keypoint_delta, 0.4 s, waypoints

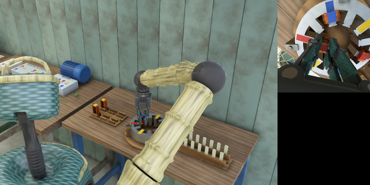R 14 906 1302, 0 100 0, 100 0 -7, 18. Camera 1007, 0 50 87, 100 1 0

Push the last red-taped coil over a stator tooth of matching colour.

R496502500516500499481500502
